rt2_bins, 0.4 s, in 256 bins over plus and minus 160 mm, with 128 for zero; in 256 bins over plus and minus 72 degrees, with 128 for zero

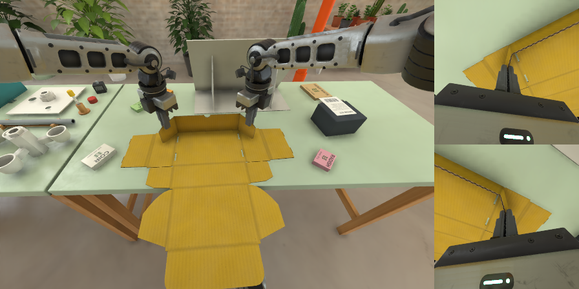R 544 -110 72, 1 0 -100, 67 -74 0, 2. L 529 173 71, 1 0 -100, -58 -81 -1, 2. Base. Head 0 48. Camera 118 0 426, 67 0 -74, 0 -100 0

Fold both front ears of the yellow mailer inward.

0 121 147 128 128 128 64 255 123 109 128 128 128 193 254 128 128 128 128 128
